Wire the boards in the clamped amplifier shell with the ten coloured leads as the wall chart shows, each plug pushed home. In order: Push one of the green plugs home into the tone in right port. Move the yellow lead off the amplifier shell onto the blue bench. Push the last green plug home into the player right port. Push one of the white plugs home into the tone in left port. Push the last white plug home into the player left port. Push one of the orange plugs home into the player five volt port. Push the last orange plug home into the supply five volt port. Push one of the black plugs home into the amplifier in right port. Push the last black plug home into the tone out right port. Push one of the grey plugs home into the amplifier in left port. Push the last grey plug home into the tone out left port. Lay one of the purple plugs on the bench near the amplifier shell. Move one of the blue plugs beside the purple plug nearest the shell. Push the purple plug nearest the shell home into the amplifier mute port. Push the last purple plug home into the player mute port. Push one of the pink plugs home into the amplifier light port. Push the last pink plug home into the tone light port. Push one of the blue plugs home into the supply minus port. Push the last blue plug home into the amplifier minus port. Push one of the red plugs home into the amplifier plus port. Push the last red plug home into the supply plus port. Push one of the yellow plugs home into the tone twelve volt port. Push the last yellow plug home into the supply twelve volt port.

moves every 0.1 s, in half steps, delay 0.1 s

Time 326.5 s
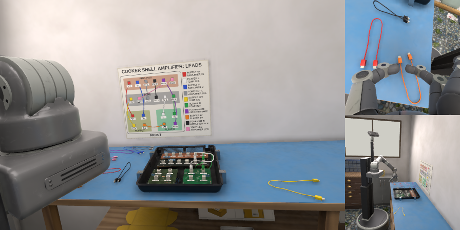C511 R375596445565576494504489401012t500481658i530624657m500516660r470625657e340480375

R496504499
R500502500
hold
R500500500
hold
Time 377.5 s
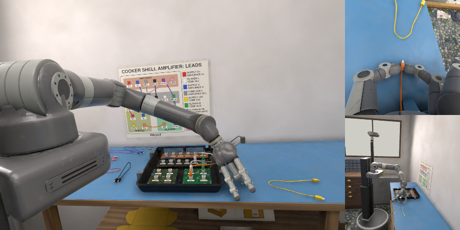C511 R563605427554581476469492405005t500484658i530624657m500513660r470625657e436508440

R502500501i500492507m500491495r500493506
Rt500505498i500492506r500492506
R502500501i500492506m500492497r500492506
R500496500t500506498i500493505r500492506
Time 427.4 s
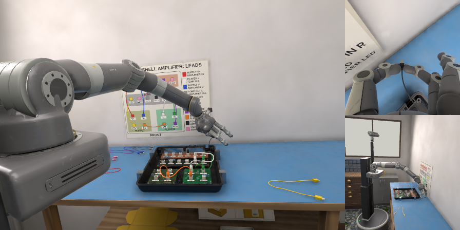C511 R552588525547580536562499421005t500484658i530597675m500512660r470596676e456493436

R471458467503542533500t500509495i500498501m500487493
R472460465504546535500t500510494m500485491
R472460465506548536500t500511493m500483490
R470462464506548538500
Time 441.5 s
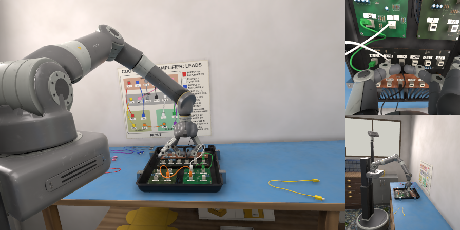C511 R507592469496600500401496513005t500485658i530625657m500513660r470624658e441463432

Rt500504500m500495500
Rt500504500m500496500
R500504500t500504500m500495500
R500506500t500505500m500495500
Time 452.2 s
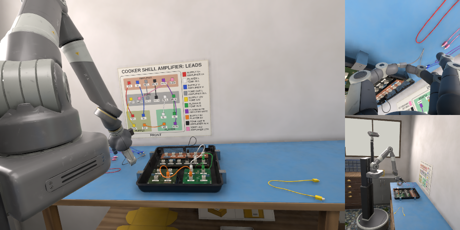C511 R438587460507589544442467574017t500477658i530594676m500518660r470595676e402434410

R478550465480512497500
R484544473480508502500
R489534483487506502500
R494524492493502502500
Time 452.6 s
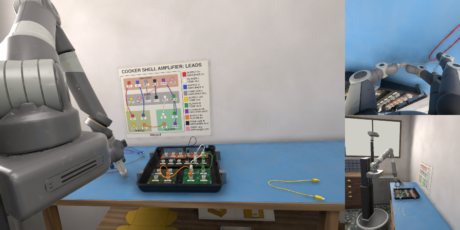C511 R433601450515595527450484585017t500477658i530594676m500518660r470595676e397441413

R497516497t500504499m500494497r500499501
R498510499t500504498i500502499r500502499
R498508499498500499500i500503499r500503499
Rt500505498i500501500m500493497r500502499
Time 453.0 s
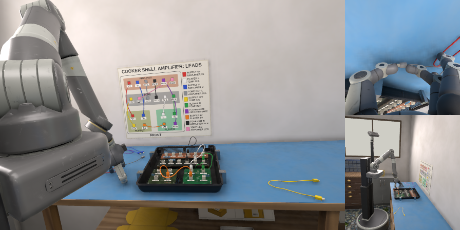C511 R432604448514596524451485586017t500477658i530596675m500518660r470595676e398444416

Ri500499501m500492496r500499500
Rt500506497i500497502m500491496r500498501
R500502500
R500500500500500500500i500496502
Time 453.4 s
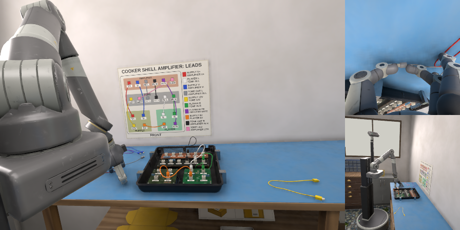C511 R432605448514596524451485586017t500478658i530598674m500518660r470596676e398444416

Rr500499500
hold
hold
R500500500500500500500
hold
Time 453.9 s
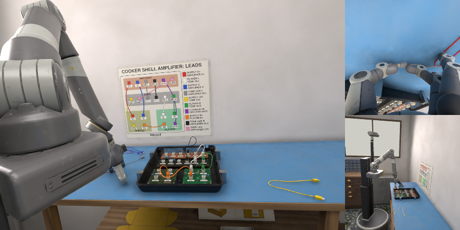C511 R432605448513596525451485586017t500478658i530597675m500518661r470594676e398444416

hold
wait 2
Rt500504498i500502499m500493496r500505498
Rt500500499i500514492m500500498r500517491
Rt500496500i500520487m500506499r500524486
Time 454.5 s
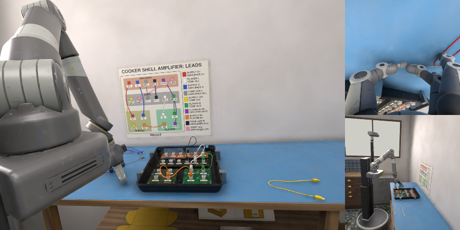C511 R431605448513596525451484586017t500478658i530598675m500518661r470597675e398444416

Rt500495500i500524484m500507500r500521486
Rt500495500i500517488m500507501r500516488
Rt500497500
Rt500499500
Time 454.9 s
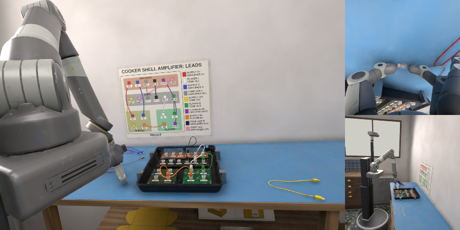C511 R432605448513596525451485586028t500473658i530623658m500524660r470622659e398444416

hold
hold
hold
R500496500498500499500
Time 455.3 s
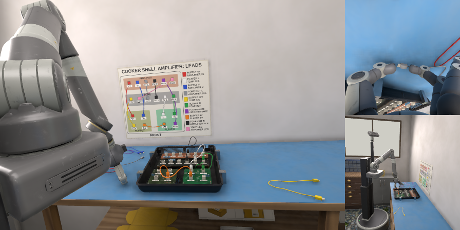C511 R431605448513596525451485586029t500473658i530625657m500525660r470624657e398444416

R502490501497500497500
R502480501
R500472500
R501472498
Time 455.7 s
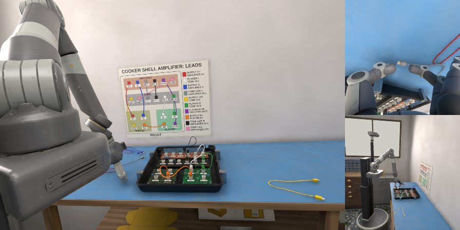C511 R432601449515596524451486586029t500473658i530625657m500525660r470624657e399441414

R501480498
R500488500
hold
hold
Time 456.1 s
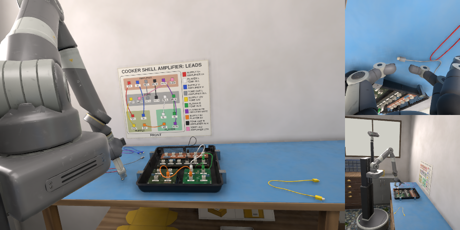C511 R432598448515596524451486586029t500473658i530625657m500525660r470624657e400437411

R500502500495494502500t500503500m500498500
R501500503492490506500t500506500m500495500
R502498505489486507500
R501498504487482508500m500495500
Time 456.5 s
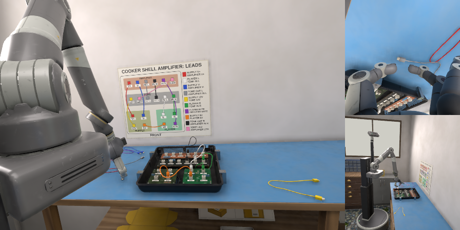C511 R432598449511597520447489584024t500476658i530625657m500523660r470624657e406436412

R500496506487480508500t500503500m500495500
R502498507487480508500
R502498507485480507500t500499499m500499499
R501498509484480509500t500501499i500499501m500496498r500498502e605510503
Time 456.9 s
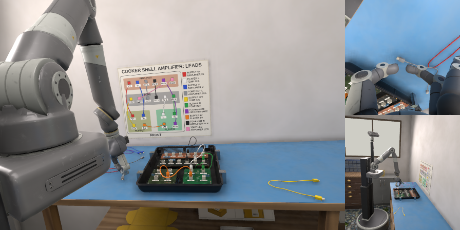C511 R431597450504599511435495576015t500479658i530625657m500517660r470624657e427434415

R502498507484480509500t500499500i500500499m500499500r500500499e590516502
R500498506481476510500t500501499i500499500m500497499r500499501
R499498510475468512500t500503498i500497503m500495498r500495504e592536509
R500498513469460515500t500502500i500503497m500501501r500501499
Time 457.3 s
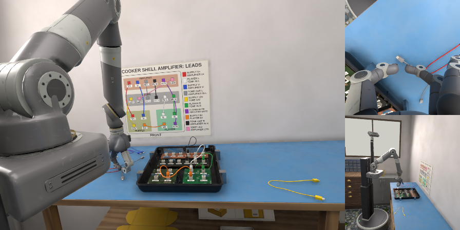C511 R431597451497600497422500563013t500479657i530620661m500515659r470624658e447437415

R498498516464454517500i500504497
R498498516462452518500i500504496
R497498516462452518500
R495500515462452516500
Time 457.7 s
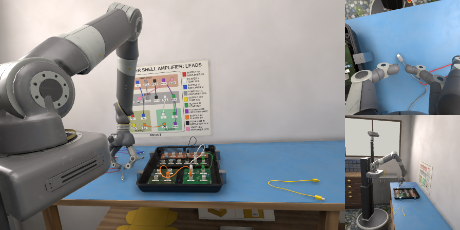C511 R431596454491595469405501531012t500481658i530623658m500516660r470624657e462450420

R495502515463452515500i500501499
R495502513466456513500
R494504511471462511500
R495506509476470508500
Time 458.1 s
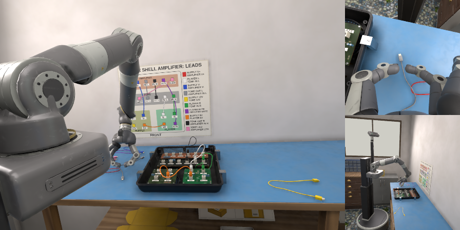C511 R430595457496582443400493497013t500481658i530624657m500516660r470624657e459466430

R496508505482478504500
R497508503489486502500
R499508502494492500500
R500506500
